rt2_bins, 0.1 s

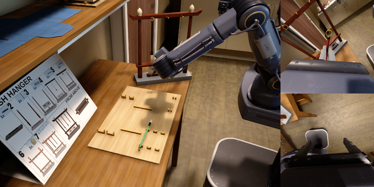R 369 -248 1039, 0 0 -100, 0 -100 0, 110. L 478 251 1016, 25 -93 -28, -79 -2 -62, 6. Base. Camera 142 1186 1498, 38 -73 -57, -89 -46 -1

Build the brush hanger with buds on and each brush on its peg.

0 128 128 128 128 128 128 0 130 122 133 123 137 137 254 128 128 128
